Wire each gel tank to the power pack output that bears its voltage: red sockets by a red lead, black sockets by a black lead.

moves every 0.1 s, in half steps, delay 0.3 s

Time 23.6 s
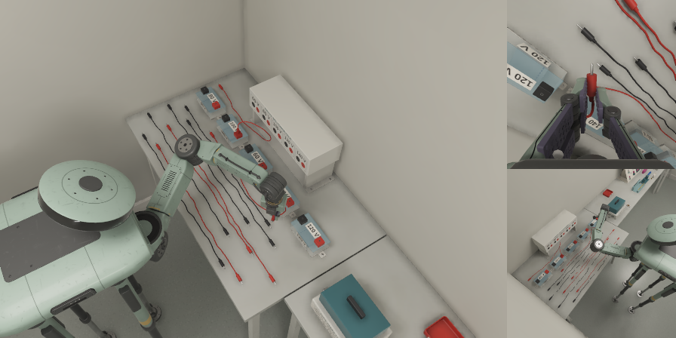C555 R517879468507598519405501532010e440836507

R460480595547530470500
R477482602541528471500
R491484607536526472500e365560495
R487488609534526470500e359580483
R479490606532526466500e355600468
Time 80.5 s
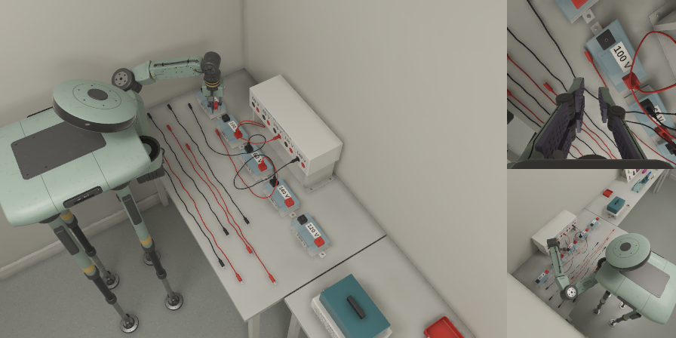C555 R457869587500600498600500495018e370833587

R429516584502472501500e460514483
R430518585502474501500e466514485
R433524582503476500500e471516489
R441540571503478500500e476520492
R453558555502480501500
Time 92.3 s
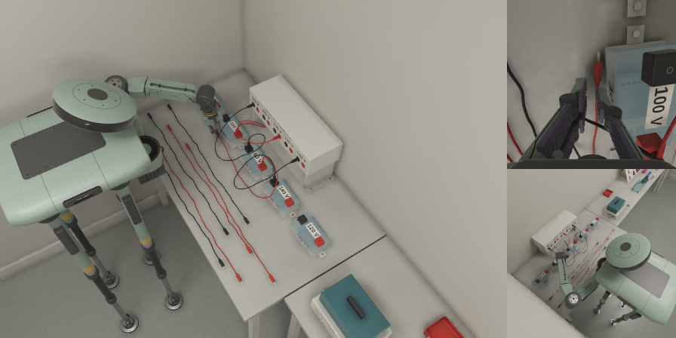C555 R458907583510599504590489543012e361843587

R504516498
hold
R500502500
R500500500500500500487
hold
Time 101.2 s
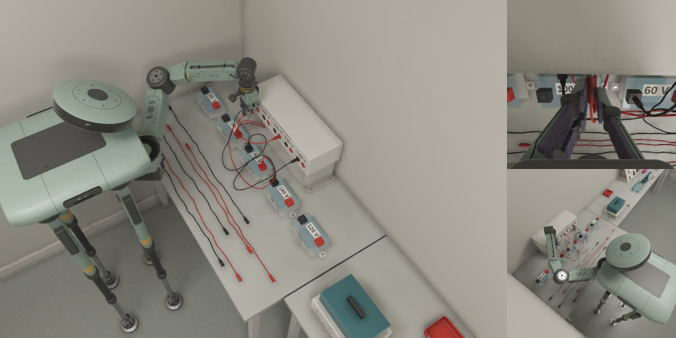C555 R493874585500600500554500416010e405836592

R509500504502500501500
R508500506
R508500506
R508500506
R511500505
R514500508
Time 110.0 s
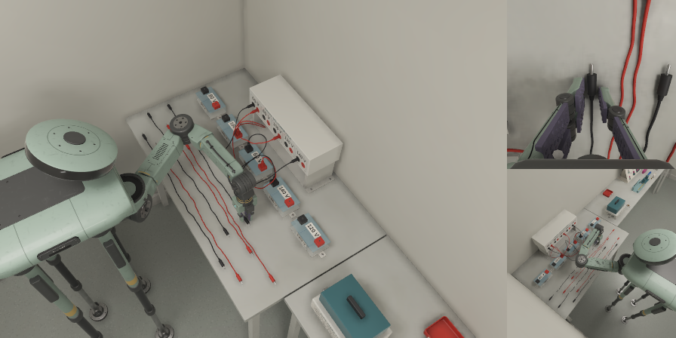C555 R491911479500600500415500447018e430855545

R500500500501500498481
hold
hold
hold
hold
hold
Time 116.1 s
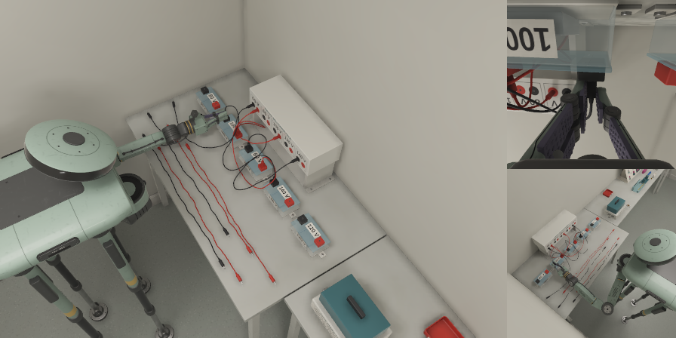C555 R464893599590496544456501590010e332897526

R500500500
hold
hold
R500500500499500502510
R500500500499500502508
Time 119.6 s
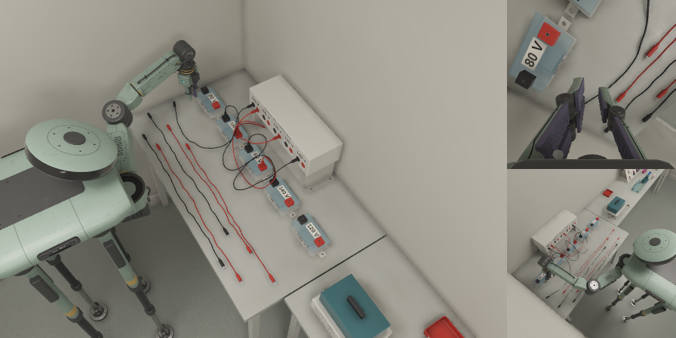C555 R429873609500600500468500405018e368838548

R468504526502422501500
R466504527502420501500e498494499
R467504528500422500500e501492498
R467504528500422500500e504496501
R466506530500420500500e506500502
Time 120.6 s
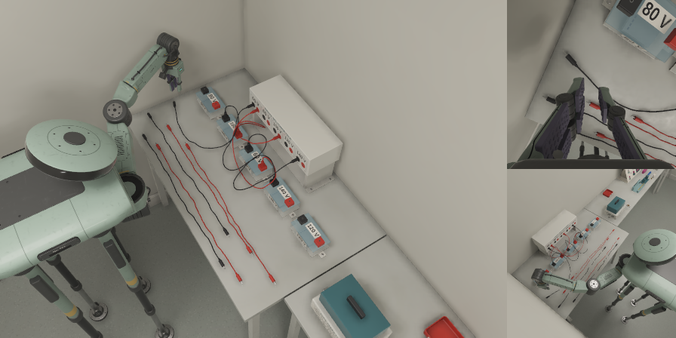C555 R411875625500600500591500459018e369837548

R480544517500440500500
R489546509502466501500
R495544504502486501500
R500528500
hold
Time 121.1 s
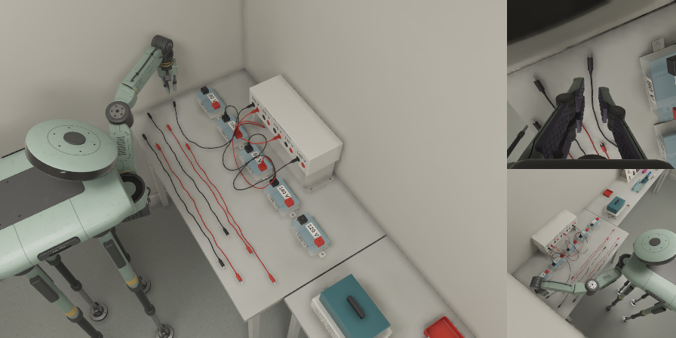C555 R404885631500600499598500521018e370841549

R500500500
hold
R500504500
R500526500500502500500
R500554500e486520499
R500572500500504500500e486528505
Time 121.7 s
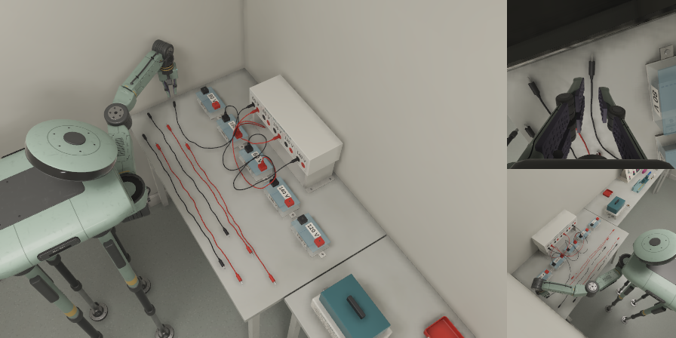C555 R404889631500600500597500523018e367844550

R500576500e485536504
R500564500e487528501
R500546500e493522502
R500532500e496516502
R500522500
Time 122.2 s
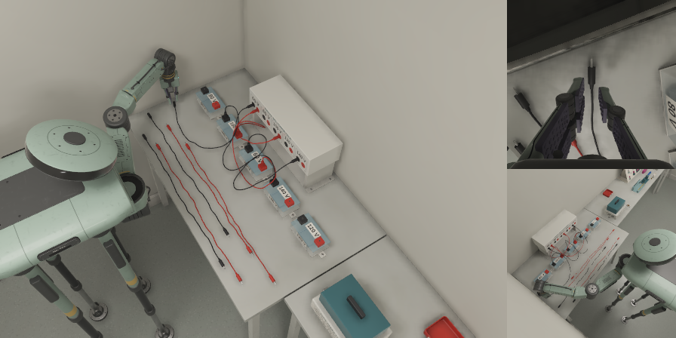C555 R404903631500600500598500521018e364850550

R500512500
hold
hold
R500500500500500500481
hold
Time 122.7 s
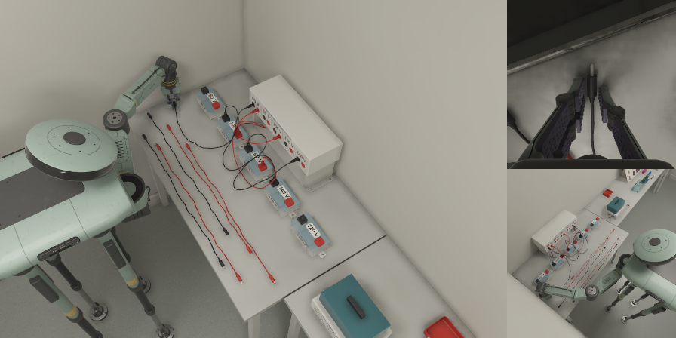C555 R404912631500600500598500521018e363854550

hold
hold
hold
hold
hold
hold
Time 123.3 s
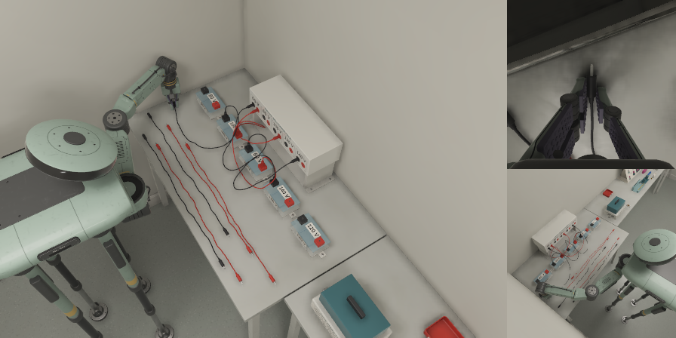C555 R404912631500600500598500521011e363854550

hold
hold
R501476491
R504448481
R507422473500506500500
R510414465498514499500e486450485
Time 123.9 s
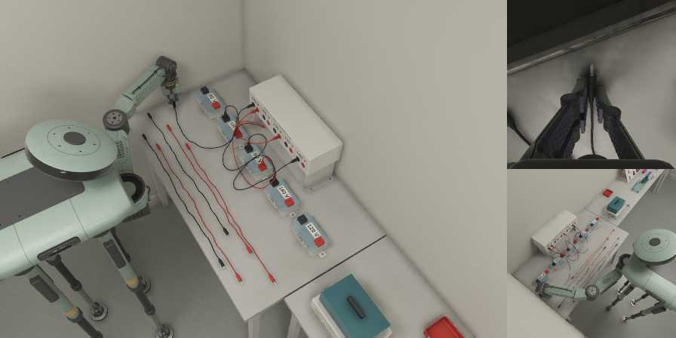C555 R404912631500600500598500521010e363854550

R523412455497518500500
R533414445497522500500
R548432438498522499500
R560446432498524499500
R566462430499524502500e498474489
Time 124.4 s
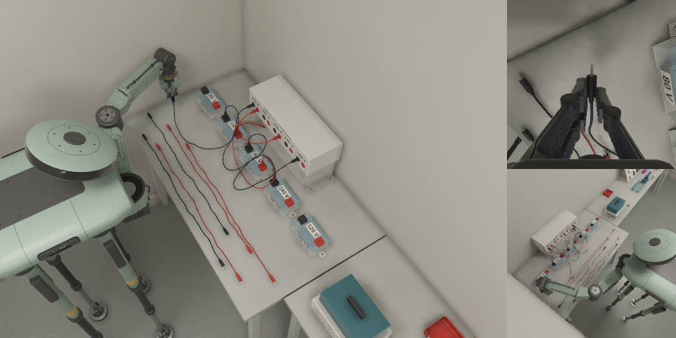C555 R407892623500600500599500513010e359843547

R574470425500526500500e505474494
R573476427498526499500e510482497
R573478427498528499500e516486502
R574476425498528499500e522484504
R573476427498526499500e526484504
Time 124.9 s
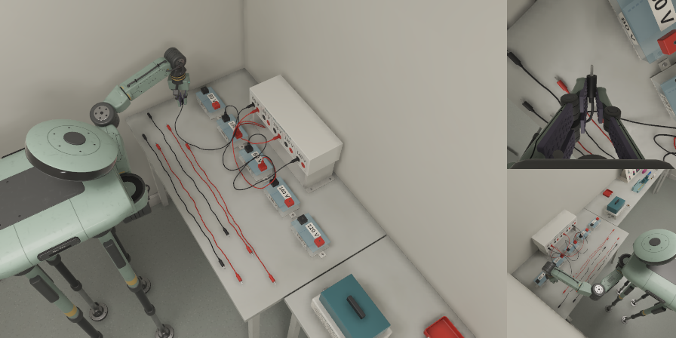C555 R422879604499600501600501491010e357836544

R576476427498528499500e532486506
R576476427497528500500e537486507
R574476425500528500500e541486508
R574476425500528500500e545484506
R574476425498528499500e550486507
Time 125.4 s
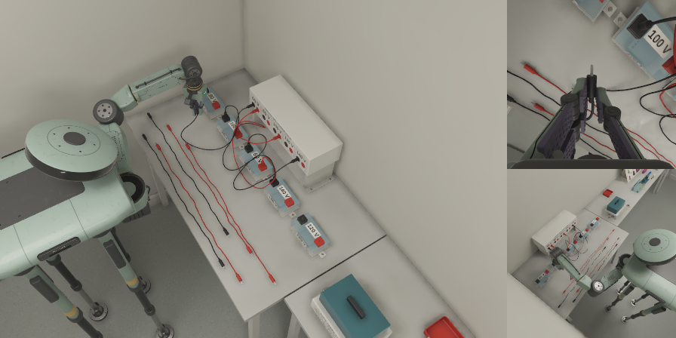C555 R442872584500600500594500466010e363831544

R573476427498526499500e555486506
R573478430500526500500e559486504
R580478432500526500500e568486502
R586484444498526499500e578490502
R592492456498524499500e586496501
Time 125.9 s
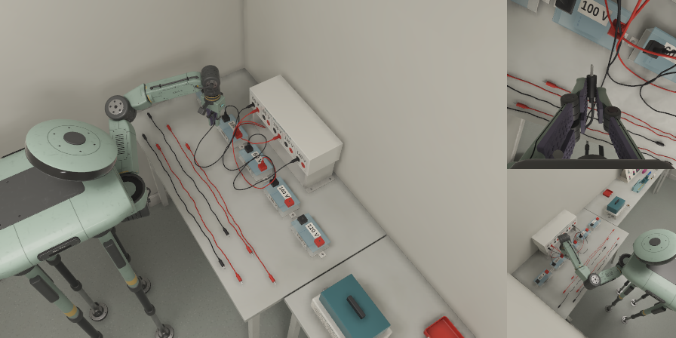C555 R461866564500600500582500443010e376827546

R599504476500524500500e594506500
R605512495501524498500e601512497
R599522513501522498500e596520494
R595530522501520498500e593524488
R577536524501514498500
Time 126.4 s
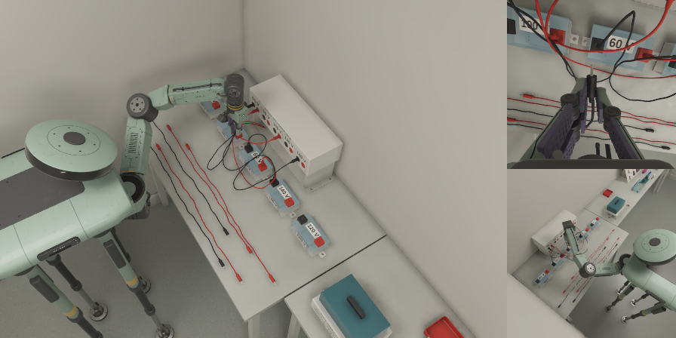C555 R485863550499600500566500425010e399825546

R558538522501508498500
R536534519
R521530515
R509516509
hold
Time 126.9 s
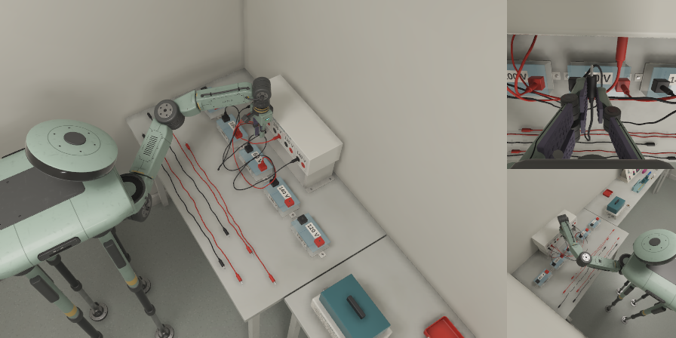C555 R508870554499600499554500416010e421832543

R499500502
hold
hold
hold
R505500504
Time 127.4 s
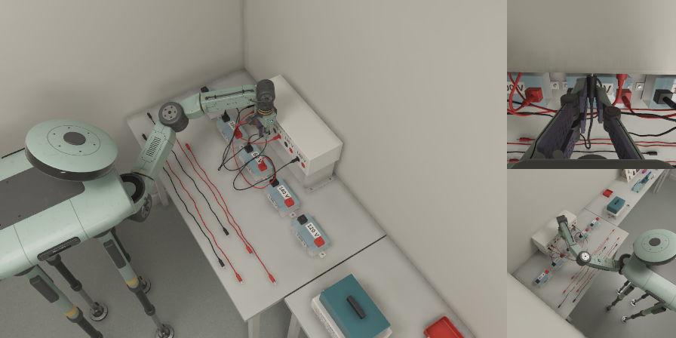C555 R511874556500600500554500416010e424834543

R508498506
R508500506
R509500504
R509500504
R510500507
R510500507
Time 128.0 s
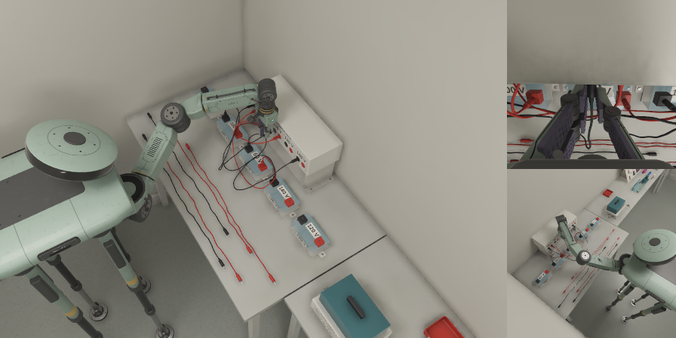C555 R512874557500600500554500416010e425834542

R513500509
R517500510
R519500511
R517500510
R513500509
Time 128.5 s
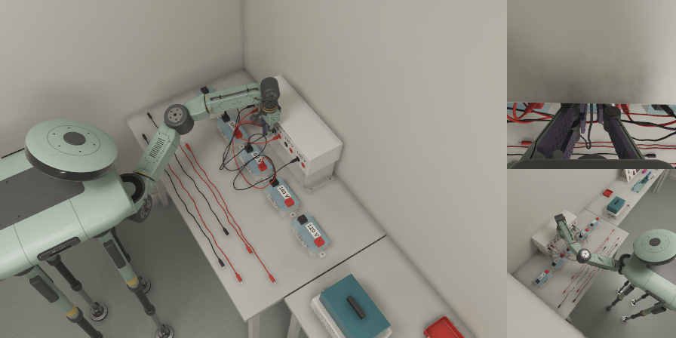C555 R515874559499600499554500416010e429835541

R513500509
hold
R510500507
R505500504e485490504
R502500501
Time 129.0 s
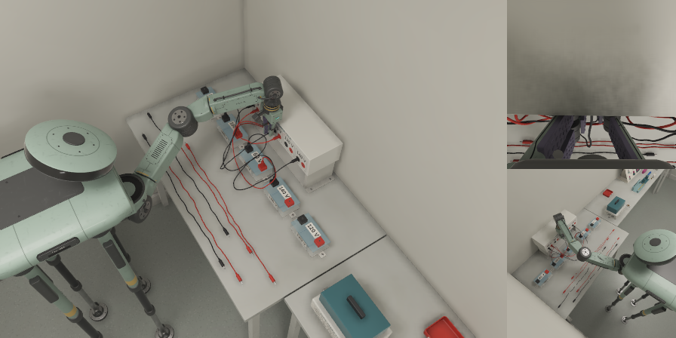C555 R516874559497600498554500416010e433836539

R500500500
R500500500
hold
hold
R500500500501500498510
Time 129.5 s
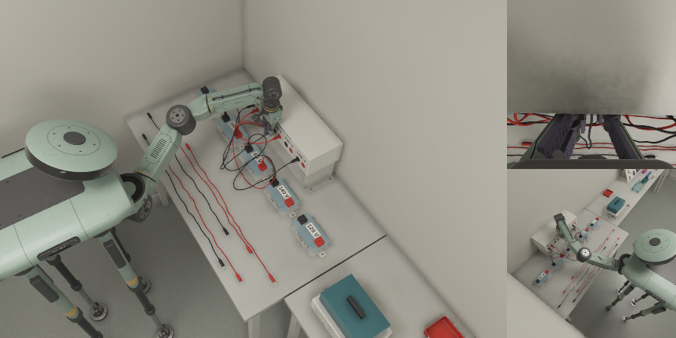C555 R516874559499600500554500416010e431834539

R500500500501500498508
hold
hold
R498482499
R494452498
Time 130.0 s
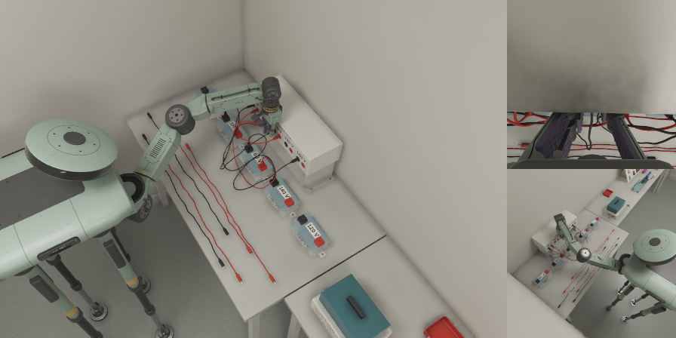C555 R516874559500600500554500416018e430834540

R477432498500494500500
R450428501500486500500
R422448505500476500500e427464516
R405482508500464500500e400474526
R394508509499454502500e387488529
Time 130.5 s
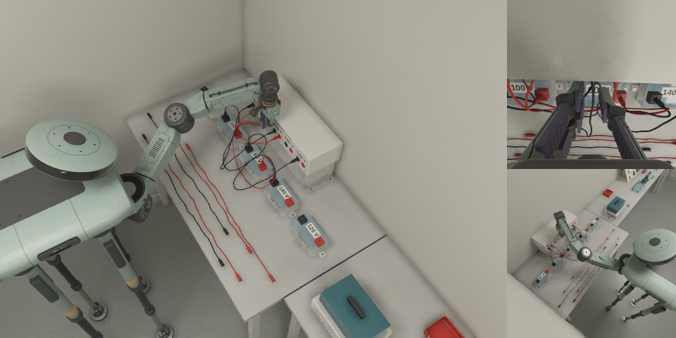C555 R512864559500600500557500418018e430831539

R395520508497452500500e387494522
R397524509497450500500
R397524509499448502500
R400524509499448502500
R404524506497448500500e403494491
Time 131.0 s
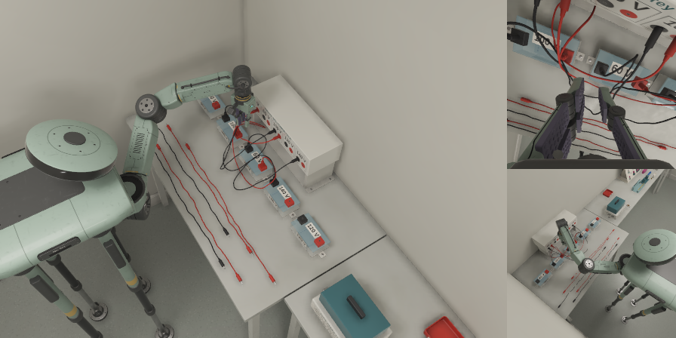C555 R487862561501600501582500443018e404825545

R402524508497448500500e404508492
R402524508499448502500e409526496
R401524510499448502500e408522487
R397524509499448502500e407510474
R398528507499450502500e409506466
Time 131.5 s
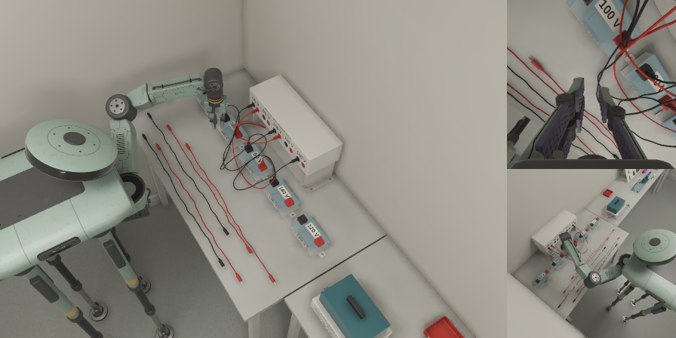C555 R460868564500600500599500488018e376825545

R400538509499452502500e409508461
R415548508499458502500
R436560506500466500500
R460564503500478500500
R483556503499490502500
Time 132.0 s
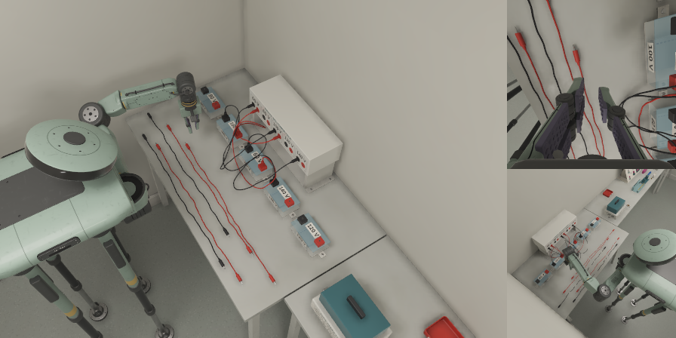C555 R433876566500600500594500534018e351829538

R497536500
hold
R501502498
R500500500
Re500494497
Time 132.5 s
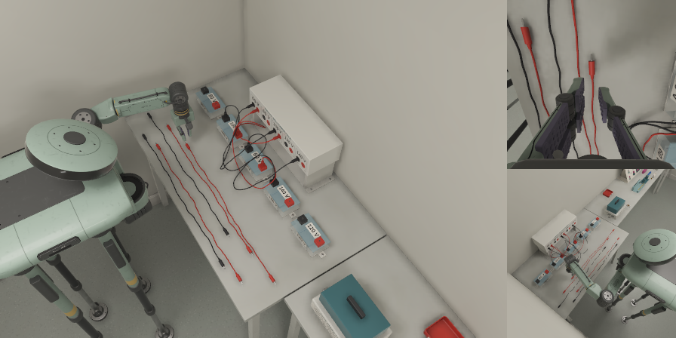C555 R426889567500600500588500547018e342835535

hold
hold
R502530501501496498500
R502560501501494498500
R500574500500494500500e494532508
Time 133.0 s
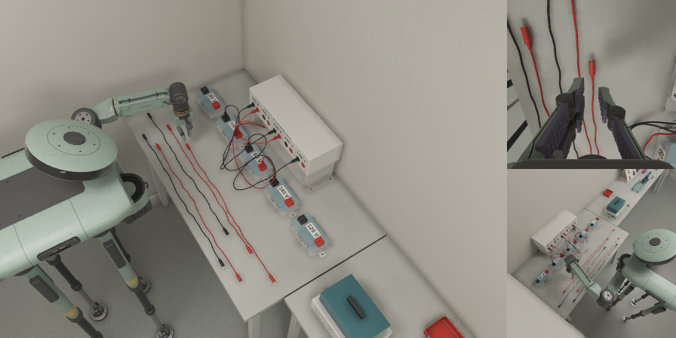C555 R426889567500600500589500547018e342834535

R500574500500496500500e497528508
R500560500e498524506
R500544500e501518506
R500530500
R500522500
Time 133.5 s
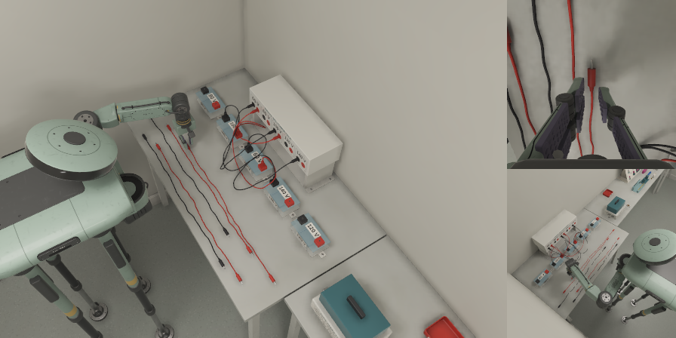C555 R426905567500600500586500550018e341841537

R500512500
hold
hold
R500498500500500500481
hold
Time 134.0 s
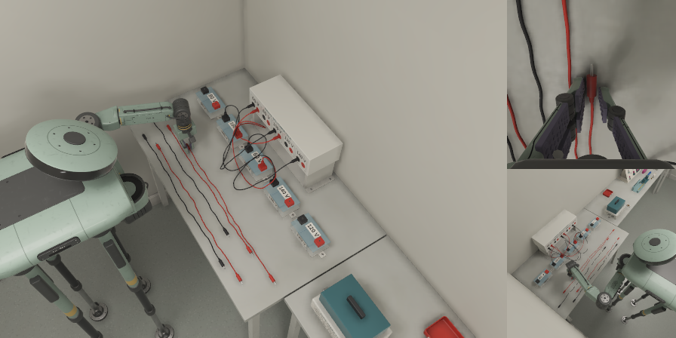C555 R426912567500600500587500550018e341844538

hold
hold
hold
hold
hold
hold
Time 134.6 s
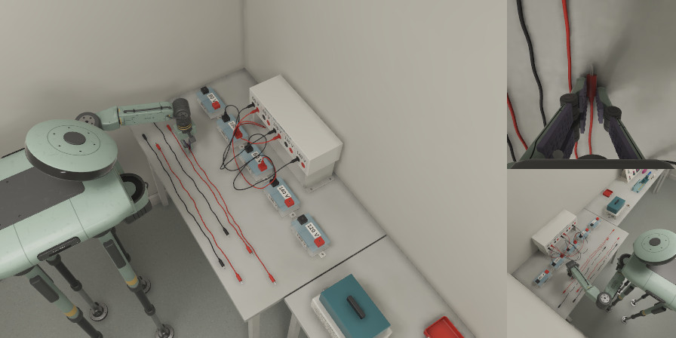C555 R426912567500600500587500550011e341844538

R505476494
R511448485
R516424475500508500500
R522414467500518500500e514460495
R532410459500526500500e524454498
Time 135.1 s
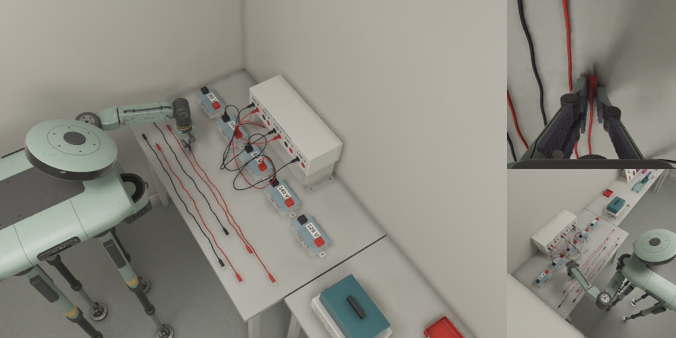C555 R427910567500600500587500550010e341843538

R546418454497528500500e535460506
R559432449497530500500e548468515
R568446444499532502500e559472521
R579458439500536500500e568478525
R582470439500536500500e576482525
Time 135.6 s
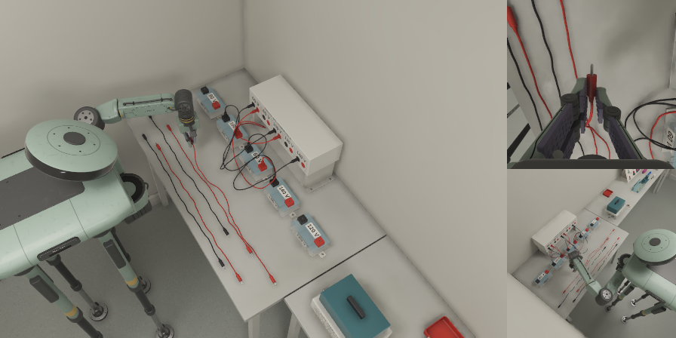C555 R434887557501600500594499535010e346833537

R585474438498536499500e584504534
R584474440498536499500e590518536
R585474438498536499500
R585474438500536500500
R582474439501536498500
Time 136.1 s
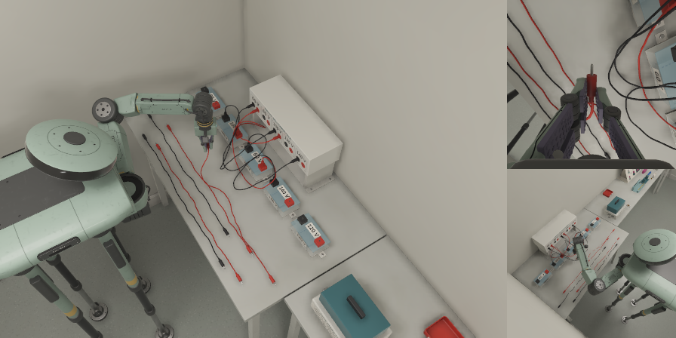C555 R455876541500600500600500503010e365828544

R582474439501538498500
R584474440498538499500e598486492
R582474441498536499500e596484484
R584474440501536498500e597488479
R587476442501536498500e599492473
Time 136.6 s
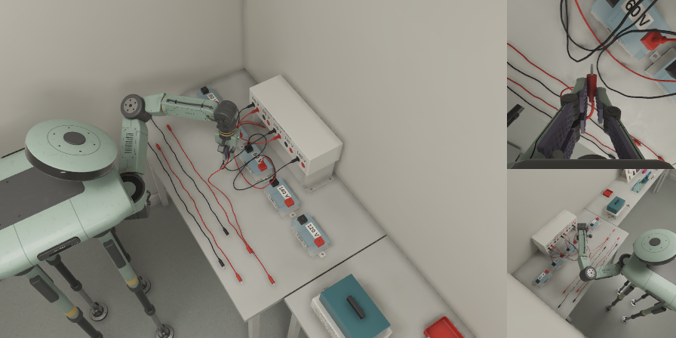C555 R477869524500600500595500469010e392827547

R591482453500536500500e600498469
R598490465498534499500e600504464
R605500482500532497500e594512462
R607510499500532497500e591520460
R601522514501530498500e584526460
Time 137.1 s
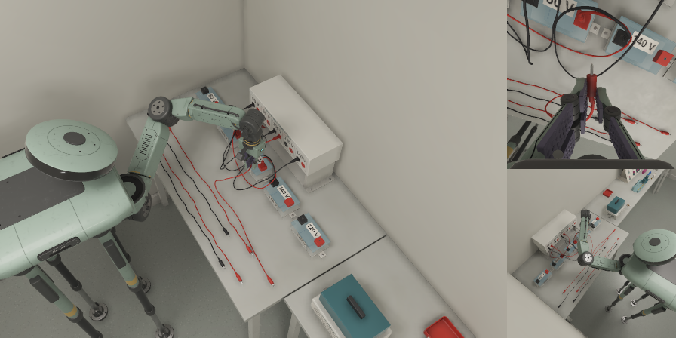C555 R500863508499600500579501439010e420825540

R598532522502528497500e577528459
R580538523502520497500e559526466
R558538522501510498500e539516474
R539534521e522512484
R523528517
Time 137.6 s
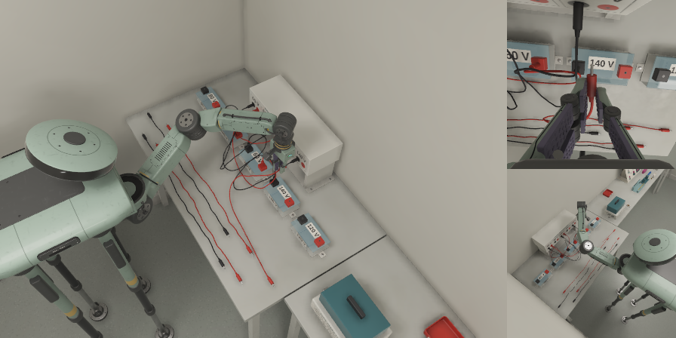C555 R528866508499600499558500418010e444830528

R509516511
R504506505501500498500
hold
hold
hold
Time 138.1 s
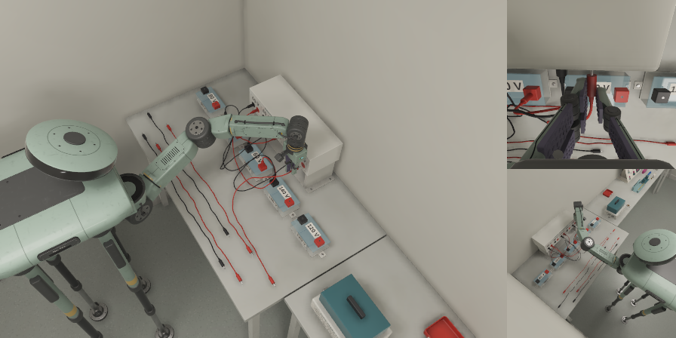C555 R538874511499600500554500416010e451834524

hold
R503500502
R506500505
R508500506
R508500506
R508500506
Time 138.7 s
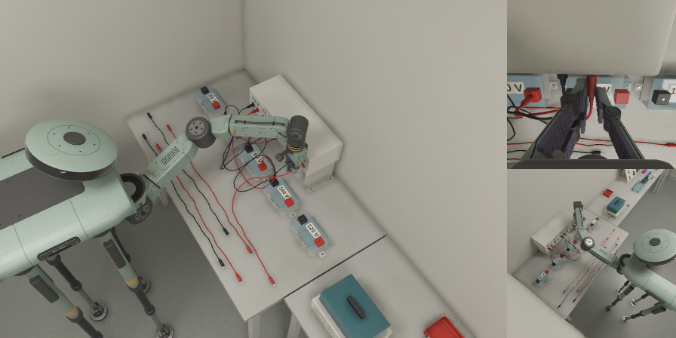C555 R538874512500600500554500416010e451834524

R510500507
R511500505
R514500508
R516500512
R519500514
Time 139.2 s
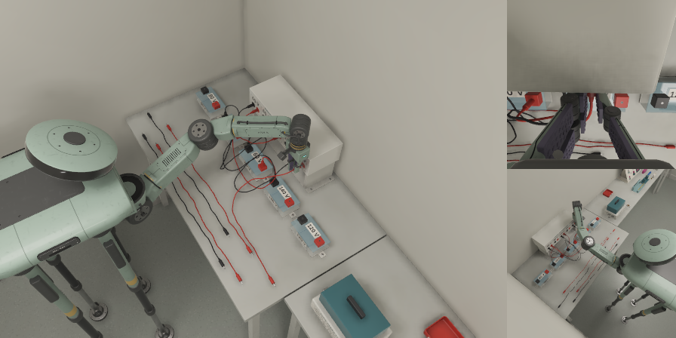C555 R541874513499600500554500416010e453834522

R518500513
R518502513
R515502511
hold
R510502507
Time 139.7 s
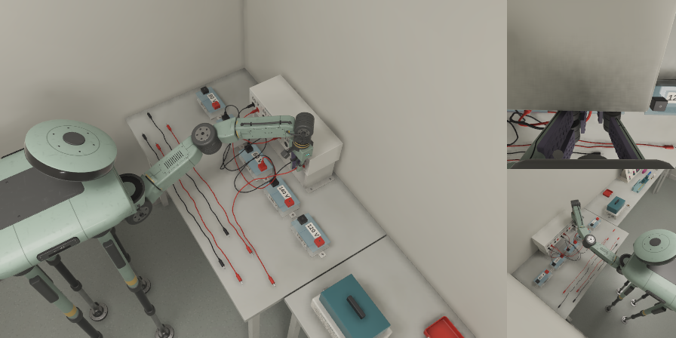C555 R543874515498600499554500416010e457835518

R505502504
R502500501
R499500502
R497500500500500497500
hold
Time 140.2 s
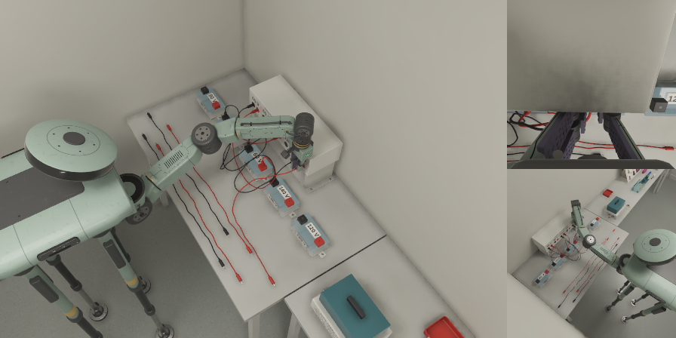C555 R543874515499600500554500416010e457835518

hold
R500500500500500500510
R500500500500500500508
hold
hold
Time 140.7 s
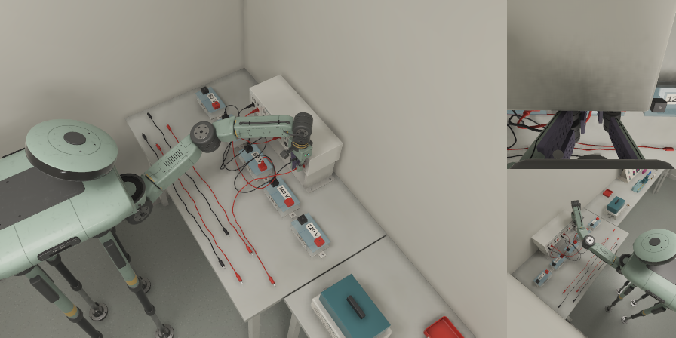C555 R543874515500600499554499416010e455835520

R498494499
R497468498
R494438491e504466478
R488426466502508501500e500458473
R482434440502518501500e497466480
